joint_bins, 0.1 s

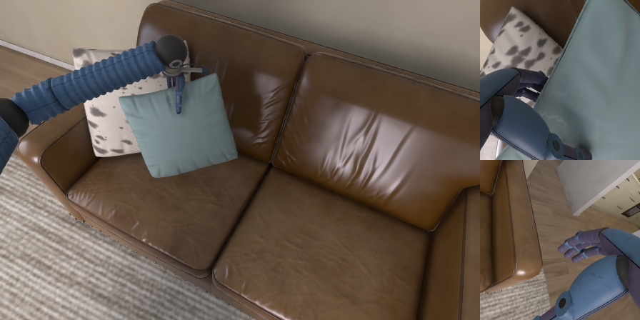R joints 88 41 -73 99 -127 80 -125, 853 -175 567, 0 0 -100, 100 0 0, 116, tips 15 -27 139, 23 111 142, 6 111 142, -11 111 137. L joints 1 69 21 101 46 -105 74, 526 796 464, -14 -21 -97, -17 -96 23, 88, tips 14 4 143, 23 -101 142, 6 -98 142, -10 -96 137. Torso joints 218. Camera 423 -38 1213, 23 57 -79, 94 -34 3

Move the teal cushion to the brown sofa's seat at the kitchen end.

128 128 128 128 128 128 128 255 128 128 128 128 128 128 128 128 128 128 128 128 137 134 112 130 134 128 143 162 128 128 128 128 128 128 128 128 128 128 128 128 129
